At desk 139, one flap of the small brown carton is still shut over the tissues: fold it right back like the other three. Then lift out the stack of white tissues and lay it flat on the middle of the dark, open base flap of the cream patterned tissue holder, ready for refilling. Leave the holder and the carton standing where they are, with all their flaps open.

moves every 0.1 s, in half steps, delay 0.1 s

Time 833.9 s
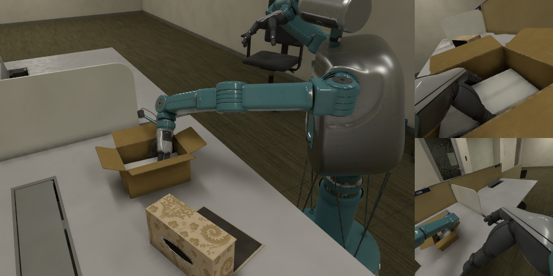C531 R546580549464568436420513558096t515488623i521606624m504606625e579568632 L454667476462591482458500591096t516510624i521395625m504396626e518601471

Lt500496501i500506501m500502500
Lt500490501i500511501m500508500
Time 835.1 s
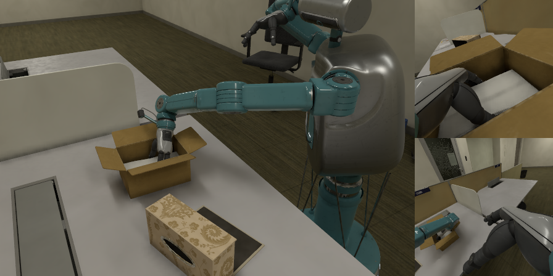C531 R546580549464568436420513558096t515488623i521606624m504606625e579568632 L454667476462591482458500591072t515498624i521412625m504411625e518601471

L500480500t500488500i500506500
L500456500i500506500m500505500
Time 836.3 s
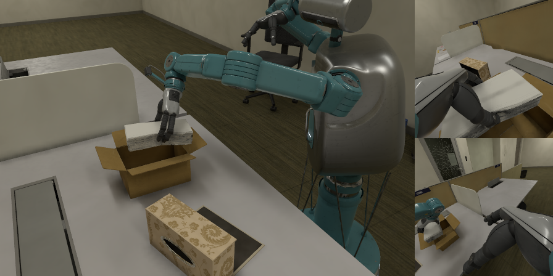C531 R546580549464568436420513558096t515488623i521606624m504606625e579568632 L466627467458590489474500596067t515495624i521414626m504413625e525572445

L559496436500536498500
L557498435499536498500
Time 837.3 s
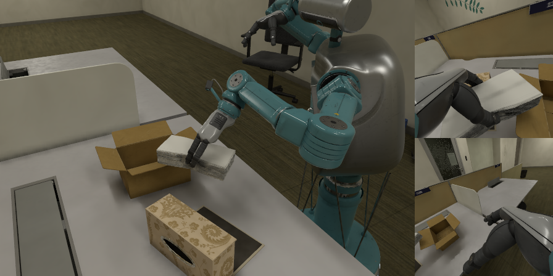C531 R546580548464568436420513558096t515488623i521606624m504606625e579568632 L496627434461590518541500591066t515495624i521414626m504413625e570598393

L557512425498536500500
L559518424498536500500
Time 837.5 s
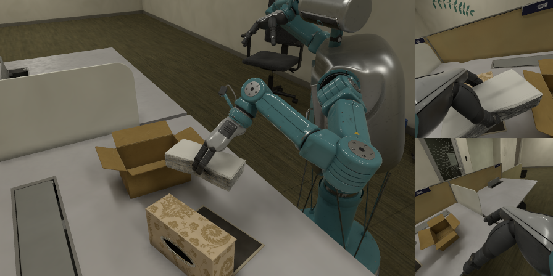C531 R546580548464568436420513558096t515488623i521606624m504606625e579568632 L502628426464590522552500585066t515495624i521414626m504413625e584609390

L556522429500534500500
L546518445500526500500e594564520
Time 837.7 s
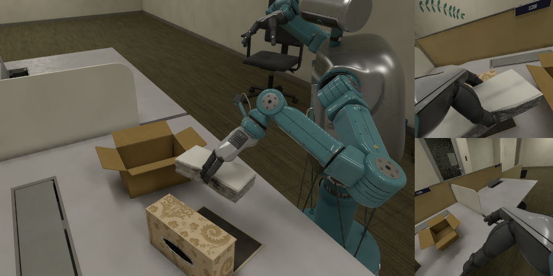C531 R546580548464568436420513558096t515488623i521606624m504606625e579568632 L508631419467590527563500578066t515495624i521414626m504413625e598618392

L531512464498516500500
L514506483499508498500
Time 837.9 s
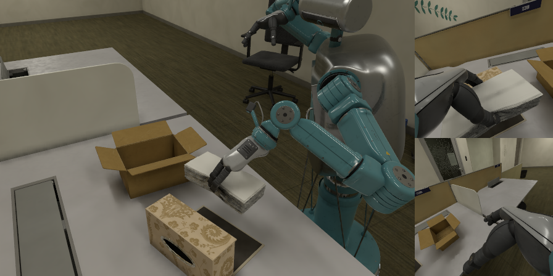C531 R546580549464568436420513558096t515488623i521606624m504606625e579568632 L512632414469591529568501573066t515495624i521414626m504413625e605623394

hold
hold
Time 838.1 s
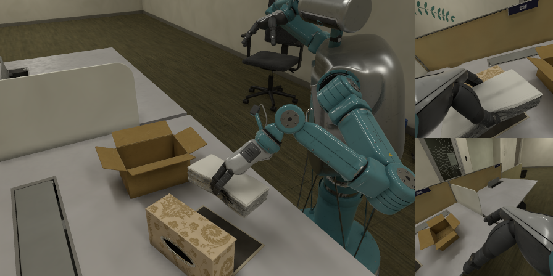C531 R546580548464568436420513558096t515488623i521606624m504606625e579568632 L513632414469591529569500573066t515495624i521414626m504413625e606623394

hold
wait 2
L498514500
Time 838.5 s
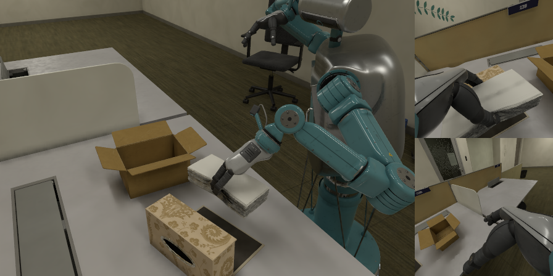C531 R546580548464568436420513558096t515488623i521606624m504606625e579568632 L513632414469591529569500573066t515495624i521414626m504413625e605623394

L497532497
L494556492e522520509
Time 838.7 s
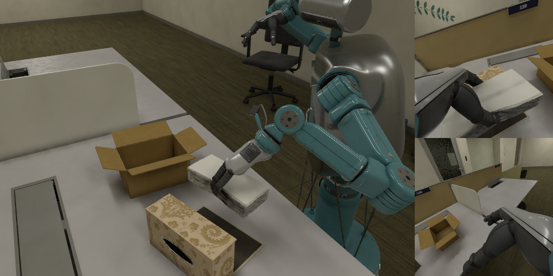C531 R546580549464568436420513558096t515488623i521606624m504606625e579568632 L512636414470591529569500573066t515495624i521414626m504413625e607623395

L490572489e524522512
L488578489e522520511
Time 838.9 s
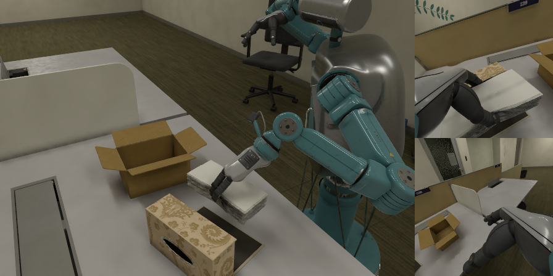C531 R546580549464568436420513558096t515488623i521606624m504606625e579568632 L512641413470591529569500573066t515495624i521414626m504413625e609626396

L489576487e518518511
L487570485e513514507
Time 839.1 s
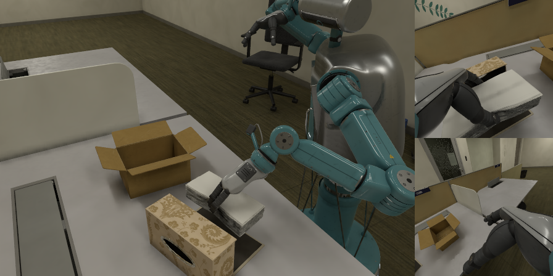C531 R546580549464568436420513558096t515488623i521606624m504606625e579568632 L510651412470591529569500573066t515495624i521414626m504413625e611627397

L485560484e502498500
L483550484e500484492
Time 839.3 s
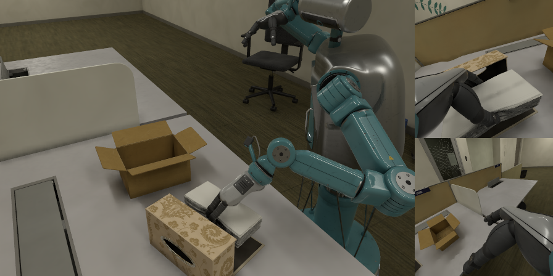C531 R546580549464568436420513558096t515488623i521606624m504606625e579568632 L508658410470591529569500573066t515495624i521414626m504413625e611627397

L483540484e494486492
L488534489
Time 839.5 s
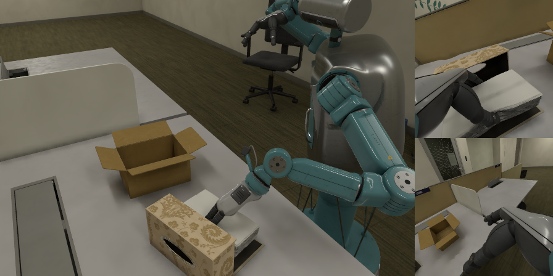C531 R546580548464568436420513558096t515488623i521606624m504606625e579568632 L507662409470591529569500573066t515495624i521414626m504413625e610626396

L495528495
L499518498
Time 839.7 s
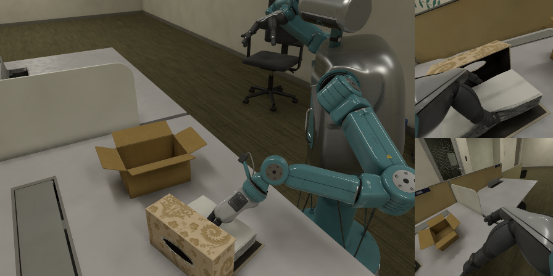C531 R546580549464568436420513558096t515488623i521606624m504606625e579568632 L506666407470591529569500573066t515495624i521414626m504413625e610626396

L500512500
hold
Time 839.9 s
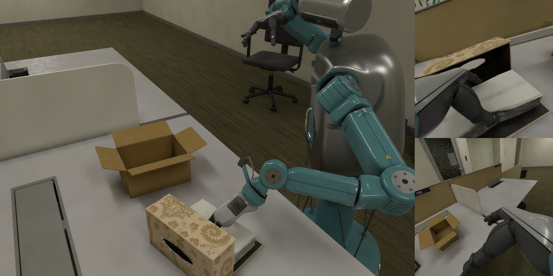C531 R546580549464568436420513558096t515488623i521606624m504606625e579568632 L506667407470591529569500573066t515495624i521414626m504413625e610626396

hold
hold
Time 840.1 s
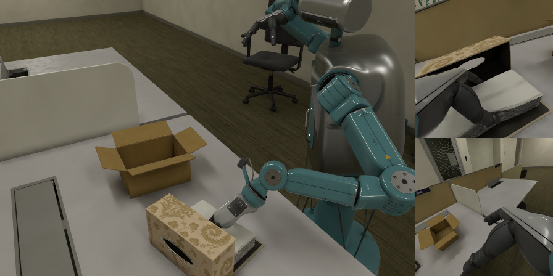C531 R546580549464568436420513558096t515488623i521606624m504606625e579568632 L506668407470591529569500573066t515495624i521414626m504413625e610626396

L500500500t500491501i500505501m500503500
Lt500501501i500495501m500495500
Lt500512500i500487500m500486500
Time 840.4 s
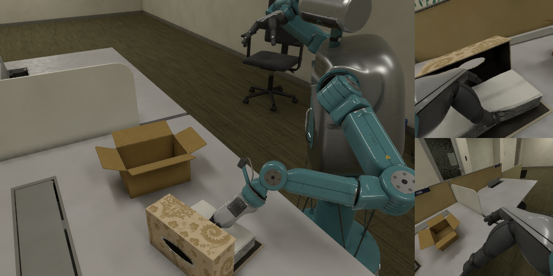C531 R546580549464568436420513558096t515488623i521606624m504606625e579568632 L506668407469591529569500573075t515499625i521409626m504408626e610626396

Lt500513499i500485499m500485500
Lt500511498i500488498m500488499
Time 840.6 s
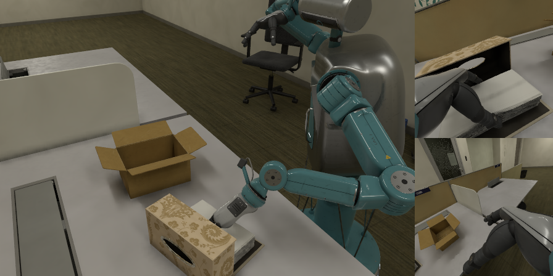C531 R546580549464568436420513558096t515488623i521606624m504606625e579568632 L506668407469591529569500573091t515506625i521401626m504400626e610626396

Lt500507498m500495499
Lt500502500i500499500
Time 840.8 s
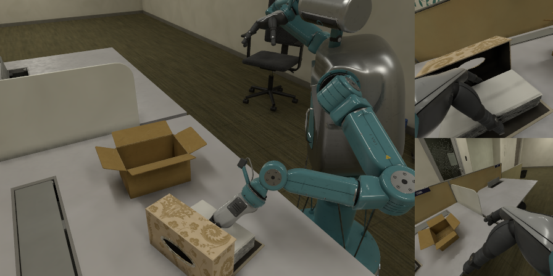C531 R546580549464568436420513558096t515488623i521606624m504606625e579568632 L506668407469591529569500573096t515512623i521395625m504395625e610626396

hold
L502498500
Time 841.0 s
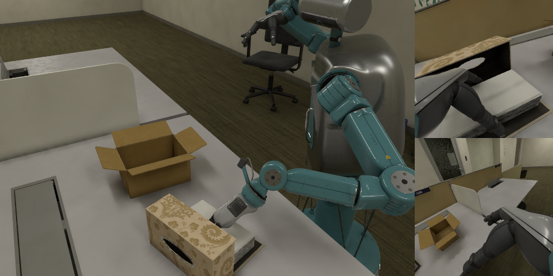C531 R546580549464568436420513558096t515488623i521606624m504606625e579568632 L506668407469591529569500573096t515512623i521396625m504395625e610626396

L502492500t500498501
L503484503
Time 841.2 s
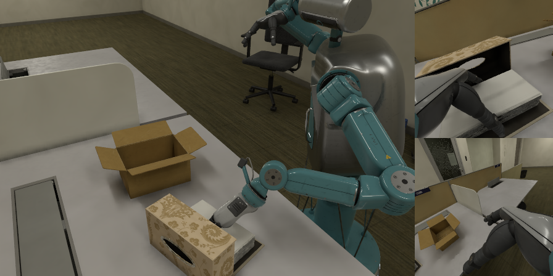C531 R546580549464568436420513558096t515488623i521606624m504606625e579568632 L506667407469591529569500573096t515511623i521397625m504395625e610626396

L506472508e506498499
L510464511e506500501
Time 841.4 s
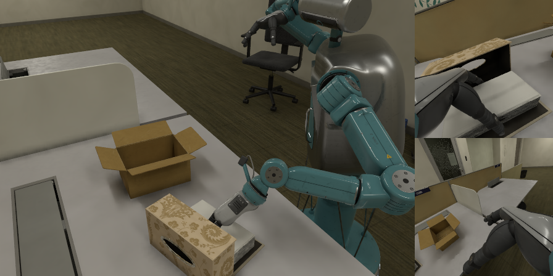C531 R546580549464568436420513558096t515488623i521606624m504606625e579568632 L507664408469591529569500573096t515510624i521397625m504395625e610626396

L512458511
L515452516
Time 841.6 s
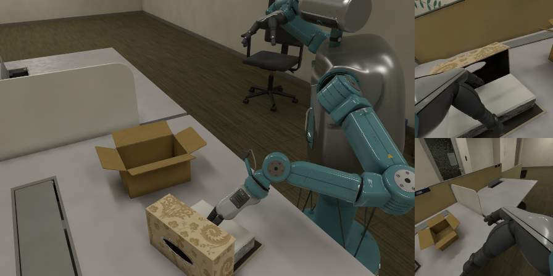C531 R546580549464568436420513558096t515488623i521606624m504606625e579568632 L508660409469591529569500573096t515510624i521397625m504395625e611625396

L522448522e509494498
L525440526e504496499
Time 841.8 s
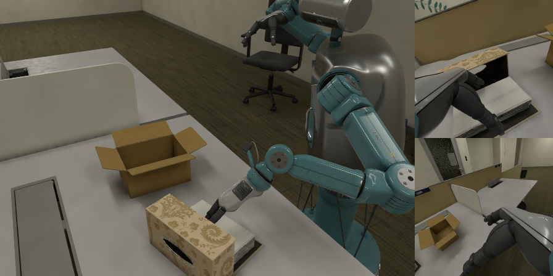C531 R546580549464568436420513558096t515488623i521606624m504606625e579568632 L511653412469591529569500573096t515510624i521397625m504395625e612624396

L525430525e499494498
L523424524
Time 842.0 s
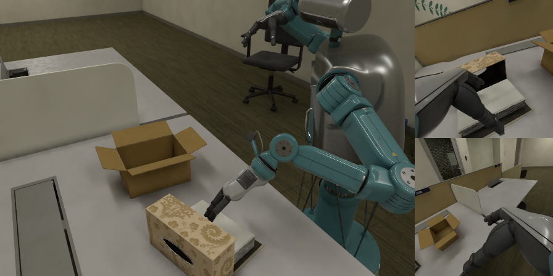C531 R546580549464568436420513558096t515488623i521606624m504606625e579568632 L513647414469591529569500573096t515510624i521397625m504395625e612624396

L523424524
L518434521e481488491
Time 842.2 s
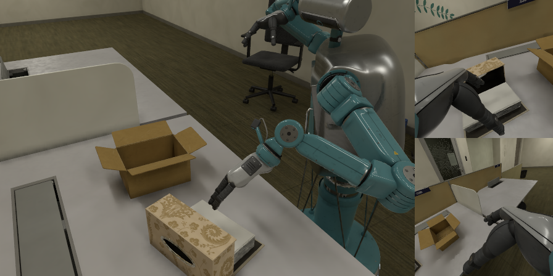C531 R546580549464568436420513558096t515488623i521606624m504606625e579568632 L515639417469591529568500573096t515510624i521397625m504395625e611622395

L513450515
L508470508502500500500
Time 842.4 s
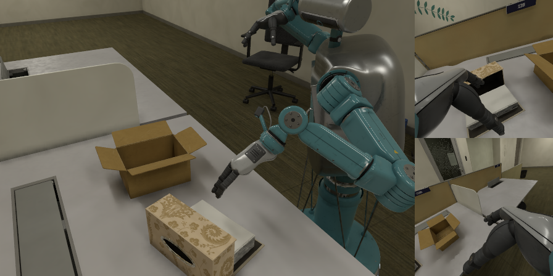C531 R546580549464568436420513558096t515488623i521606624m504606625e579568632 L517633419469591529569500573096t515510624i521397625m504395625e609621394

L503488503
hold
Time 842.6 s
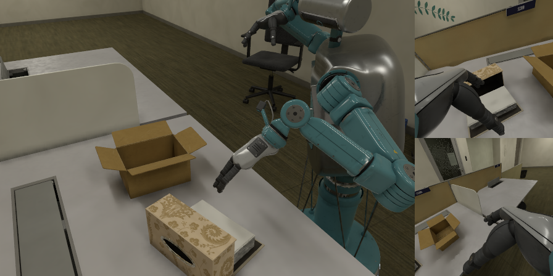C531 R546580549464568436420513558096t515488623i521606624m504606625e579568632 L517631419469590529568500573096t515510624i521397625m504395625e609621394

hold
hold
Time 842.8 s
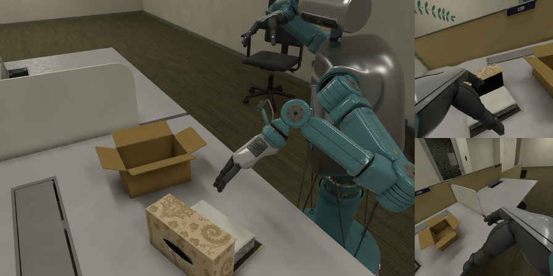C531 R546580549464568436420513558096t515488623i521606624m504606625e579568632 L517631419469590529569500573096t515510624i521397625m504395625e609621394

hold
hold
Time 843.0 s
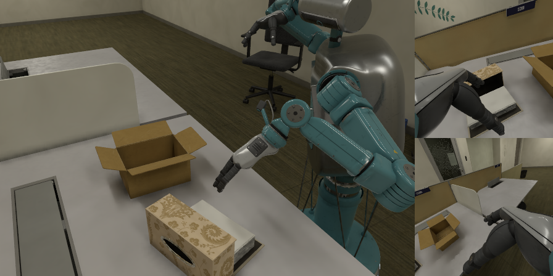C531 R546580549464568436420513558096t515488623i521606624m504606625e579568632 L517631419469590529569500573096t515510624i521397625m504395625e609621394

hold
hold
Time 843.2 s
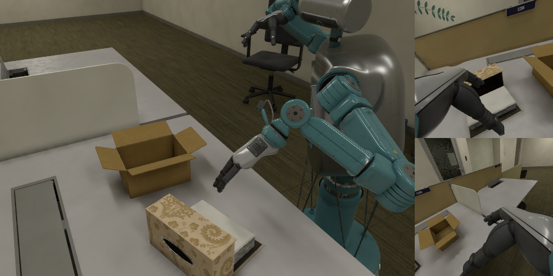C531 R546580549464568436420513558096t515488623i521606624m504606625e579568632 L517631419469590529569500573096t515510624i521397625m504395625e609621394

hold
hold
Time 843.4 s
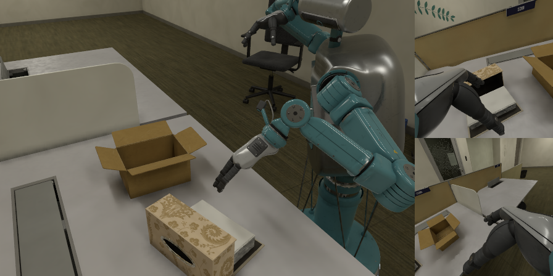C531 R546580549464568436420513558096t515488623i521606624m504606625e579568632 L517631419469590529569500573096t515510624i521397625m504395625e609621394

done
